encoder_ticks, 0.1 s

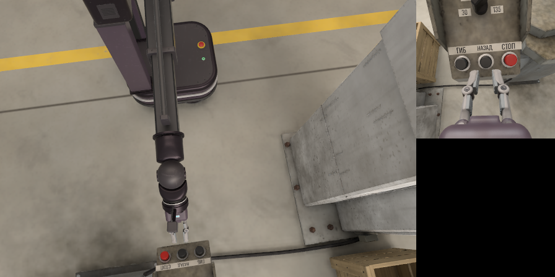R joints 92 211 211 -1 -36 0, 12 -1061 1086, -3 -81 -58, -100 4 0, 19. Torso joints 701. Camera 93 -1050 2007, 4 27 -96, 99 -14 0
3095,211,211,2042,1641,2053,19,701

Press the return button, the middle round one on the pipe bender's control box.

3094,186,186,2041,1668,2054,53,701
